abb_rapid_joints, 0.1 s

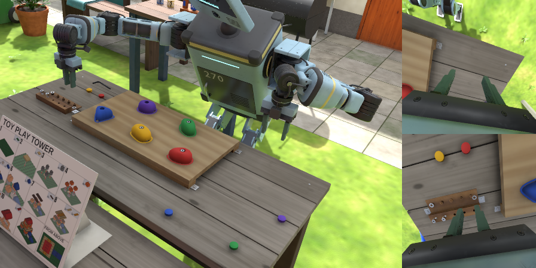R joints 123 73 -83 89 91 -98 21, 501 -505 910, 0 1 -100, 9 100 1, 26. L joints 118 74 -66 129 102 -107 57, 380 336 956, 0 0 -100, 0 100 0, 62. Torso joints 336. Base. Camera 1549 665 1684, -75 -39 -54, -51 85 9
T_ROB_R: MoveAbsJ [122.9,73.2,-82.6,89.3,90.5,-98.2,21.1], vmax, fine, tool0;
T_ROB_R: g_MoveTo 26.0;
T_ROB_L: MoveAbsJ [117.6,73.9,-65.5,129.1,102.3,-106.5,56.9], vmax, fine, tool0;
T_ROB_L: g_MoveTo 61.7;
Set_torso [335.8];
Set_base [0.0,0.0,0.0];

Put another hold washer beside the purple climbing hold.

T_ROB_R: MoveAbsJ [123.3,75.3,-83.7,80.7,89.1,-97.5,10.3], vmax, fine, tool0;
T_ROB_L: MoveAbsJ [117.6,73.9,-65.6,129.0,102.3,-106.6,56.9], vmax, fine, tool0;
